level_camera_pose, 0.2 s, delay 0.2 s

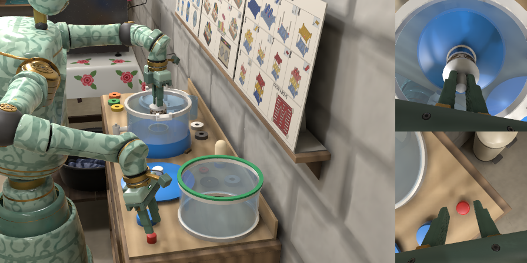R -101 782 1068, 25 97 -7, -29 1 -96, 40. L -125 678 1628, 0 100 0, 54 0 -84, 15. Base. Camera 848, 1 44 90, 100 -2 0
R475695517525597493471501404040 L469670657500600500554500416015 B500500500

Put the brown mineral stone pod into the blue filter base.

L469674657500600500554500416000
